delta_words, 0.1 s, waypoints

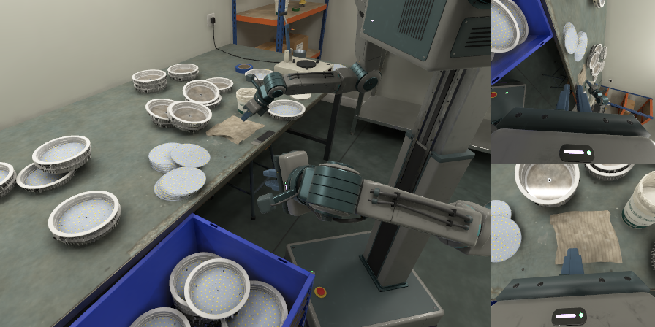R -7 567 1084, -51 79 35, 56 0 83, 0. L 51 409 504, -39 51 77, -20 -86 47, 12. Camera 1412, 0 59 81, 100 1 0

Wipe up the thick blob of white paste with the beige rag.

R left 52 down 23 away 4 tipaway 0 L left 1 away 1 tipaway 0
